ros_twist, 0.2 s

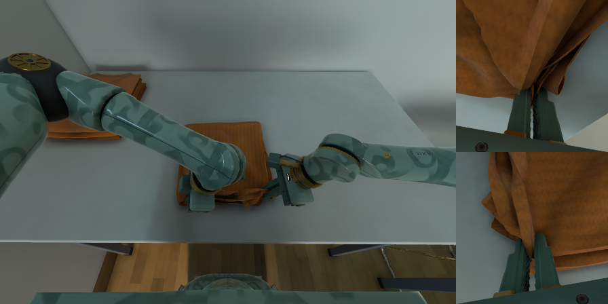R 373 -106 24, 5 46 -89, 99 8 10, 7. L 359 102 25, 6 43 -90, -99 -7 -10, 5. Base. Head 0 54. Camera 183 0 480, 58 0 -81, 0 -100 0

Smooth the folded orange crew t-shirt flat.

right_twist: {linear: {x: 0.023, y: -0.001, z: 0.076}, angular: {x: 0.00, y: -0.04, z: -0.09}}
right_gripper: {position: 0.005}
left_twist: {linear: {x: 0.023, y: 0.000, z: 0.078}, angular: {x: 0.04, y: 0.00, z: -0.09}}
left_gripper: {position: 0.000}
cmd_vel: {linear: {x: 0.000, y: 0.000}, angular: {z: 0.00}}
head: {pan: 0.00, tilt: 0.00}
